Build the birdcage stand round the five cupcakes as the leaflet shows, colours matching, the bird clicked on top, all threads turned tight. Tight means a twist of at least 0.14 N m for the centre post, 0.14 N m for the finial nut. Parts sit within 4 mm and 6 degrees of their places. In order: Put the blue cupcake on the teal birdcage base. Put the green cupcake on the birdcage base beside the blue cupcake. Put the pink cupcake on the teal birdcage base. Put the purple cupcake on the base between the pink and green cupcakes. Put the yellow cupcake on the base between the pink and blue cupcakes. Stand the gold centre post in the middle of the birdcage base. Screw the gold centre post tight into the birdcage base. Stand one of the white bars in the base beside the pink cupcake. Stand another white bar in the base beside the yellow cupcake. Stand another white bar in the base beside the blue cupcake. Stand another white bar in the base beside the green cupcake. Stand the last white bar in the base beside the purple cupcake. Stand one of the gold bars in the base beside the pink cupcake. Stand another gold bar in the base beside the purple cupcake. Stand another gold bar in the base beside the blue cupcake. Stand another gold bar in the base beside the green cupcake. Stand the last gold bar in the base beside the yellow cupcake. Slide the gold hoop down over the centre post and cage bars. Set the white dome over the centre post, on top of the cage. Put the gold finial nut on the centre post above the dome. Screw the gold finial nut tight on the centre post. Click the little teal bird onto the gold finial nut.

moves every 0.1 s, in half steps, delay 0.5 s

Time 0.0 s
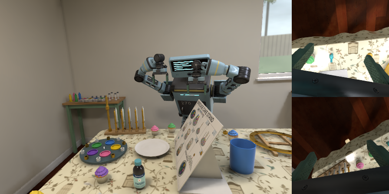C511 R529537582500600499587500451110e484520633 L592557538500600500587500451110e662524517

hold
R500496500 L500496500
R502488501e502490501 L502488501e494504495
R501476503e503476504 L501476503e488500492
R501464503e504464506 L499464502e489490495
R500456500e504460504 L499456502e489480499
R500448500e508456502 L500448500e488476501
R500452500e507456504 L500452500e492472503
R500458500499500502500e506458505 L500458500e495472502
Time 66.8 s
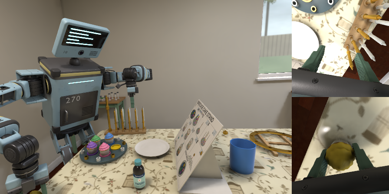C511 R392614369500600500584500555051e325527392 L472562502500600500494500600065e500516573

R499502502499500502500
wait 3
R500478500
R502452501501498498500
R511430514
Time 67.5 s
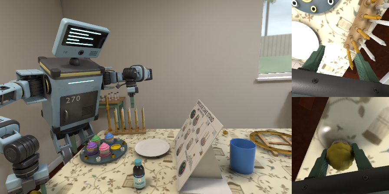C511 R392614369499600500584501555049e325527392 L472562502500600500494500600065e500516573

R518426531500500500500
R529436548500506500500e508472497
R537450559500512500500
R543464569500516500500
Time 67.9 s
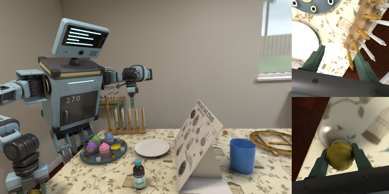C511 R392611369499600500584501555049e325527392 L473562502500600500494500600065e500516573

R545474574500514500500
R545482574500514500500
R547484575502512501500
R545486574502512501500e552492499
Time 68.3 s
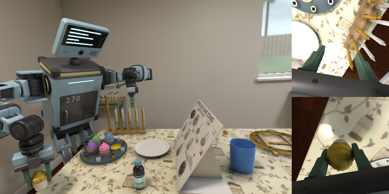C511 R397597377500600500585500553049e323521392 L472562502500600500494500600065e500515573

R546484577500512500500e555490501
R546484577500512500500e555492503
R547484575500512500500
R545486574500514500500
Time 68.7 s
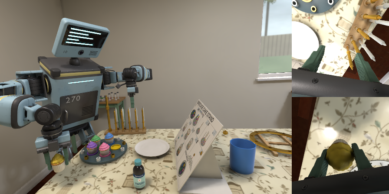C511 R407591393500600499590500543049e330519391 L472562502500600500494500600065e500515573

R545486574501514498500
R547486575501512498500
R547486575502512501500
R546486577502512501500e571490524
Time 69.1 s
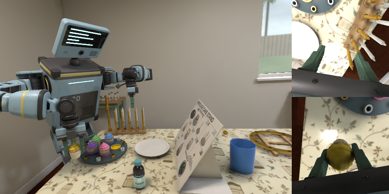C511 R417588409500600500594500535049e341518391 L472562502500600500494500600065e500516573

R544488576500512500500
R545492574500514500500
R545500574500516500500
R548510574501516498500
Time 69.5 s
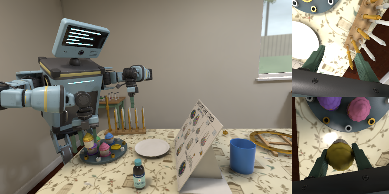C511 R428585427500600500597500524049e359518395 L472562502500600500494500600065e500516573

R544522572501516498500
R539542565
R532558552500504500500
R520570532
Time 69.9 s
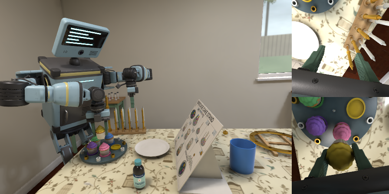C511 R437583442500600500599500516049e370516400 L472562502500600500494500600065e500515573

R509572518
R503558508
R502538501
R500518500
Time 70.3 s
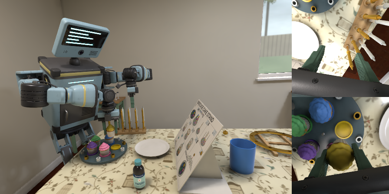C511 R447592458500600500600500506049e386523411 L473562502500600500494500600065e500515573

R500506500
R500500500
hold
hold
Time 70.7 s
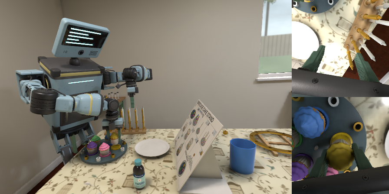C511 R448603460500600500600500506049e388529413 L472562502500600500494500600065e500515573

hold
hold
R498498499
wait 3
R504500500
R506502501
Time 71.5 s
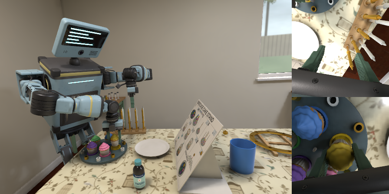C511 R448605460500600500600500506049e388530414 L472562502500600500494500600065e500515573

R504504502
R500506500
R500510500
R500514500
R500518500
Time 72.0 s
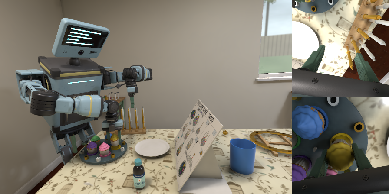C511 R448605460500600500600500506049e389530414 L472562502500600500494500600065e500515573

R500518500e504504502
R500512500
hold
hold
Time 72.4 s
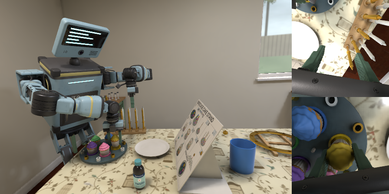C511 R448606460500600500600500506049e389532414 L472562502500600500494500600065e500515573

hold
R500500500500500500517
hold
hold
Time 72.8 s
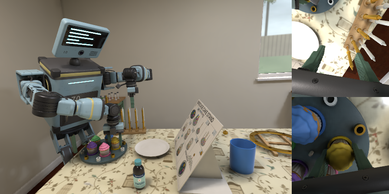C511 R448609460500600500600500506049e389532415 L472562502500600500494500600065e500516573

hold
hold
hold
R500476500
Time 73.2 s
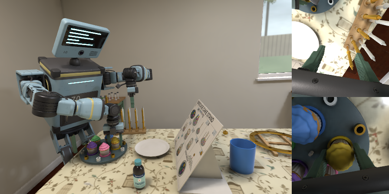C511 R448609460500600500600500506061e389532415 L472562502500600500494500600065e500516573

R500448500
R499422497
R492406498500500500478
R475400496
R458402494
R444406492
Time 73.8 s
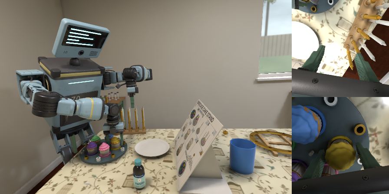C511 R448608460500600500600500507066e389531414 L473562502500600500494500600065e500516573

R437410493e456442471
R433414491
R433414491499500502500
R432414493
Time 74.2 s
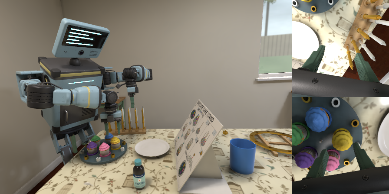C511 R446589460501600500600499506047e387521411 L473562502500600500494500600065e500516573

R433414491
R436418490
R441422493
R451436495e461462494
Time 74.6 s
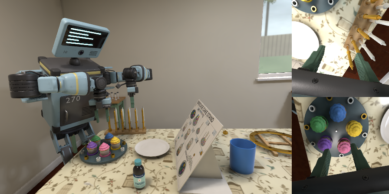C511 R433569458501600500600499506044e377509404 L473562502500600500494500600065e500515573

R463454497e468470497
R481476497499500502500
hold
hold
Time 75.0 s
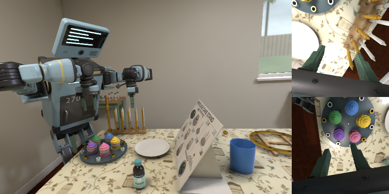C511 R419551456501600500600499506044e365500399 L472562502500600500494500600065e500516573

hold
hold
B499502501
B496507501
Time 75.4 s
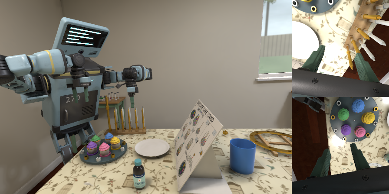C511 R411540456500600500600500506044e358494398 L472562502500600500494500600065e500515573

B492512502
B489517502
R500498504 B486522503
B484526504
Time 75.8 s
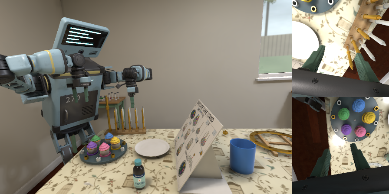C511 R411540455500600500600500506044e359494398 L472562502500600500494500600065e500515573

B482530504
B480532504
B478534505
B477536505
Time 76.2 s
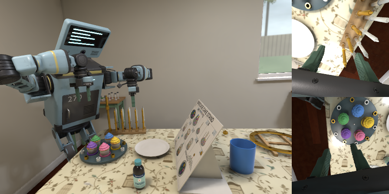C511 R412540462500600500600500507044e360494404 L474562509500600500494500600065e501515579

B476537505
B476537505
B477537505
B478536505
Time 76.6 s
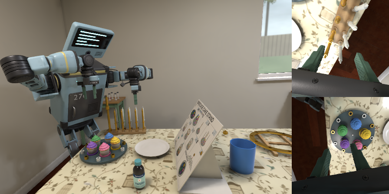C511 R416540478500600500600500508044e364494418 L477562526500600500492500600065e502515595

B479534505
B481530505
B483527504
B485524503
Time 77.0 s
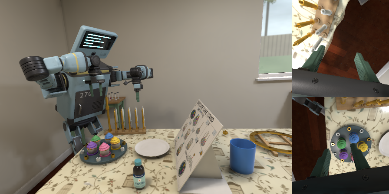C511 R420540498500600500600500510044e369494437 L480562546500600500491500600065e504515616

B487520502
B490515502
B493510502
B497505501
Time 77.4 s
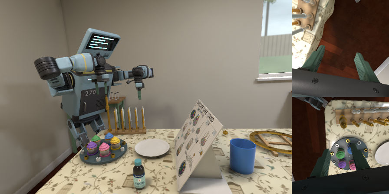C511 R423540515500600500599500511044e373494454 L482562565500600500489500599065e506515635

hold
hold
hold
hold
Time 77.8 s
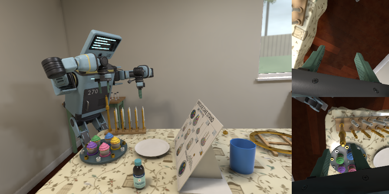C511 R424540525500600500599500512044e375494464 L483562575500600500489500599065e507515647

R500502500
R505518498
R508536497
R507552499
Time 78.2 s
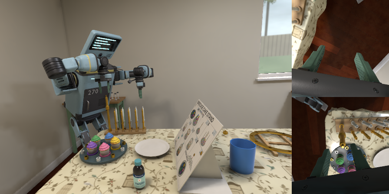C511 R425540525500600500599500512044e376494465 L484562575500600500489500599065e507515648

R504564500
R502566501
R500560500
R499548502e502522496
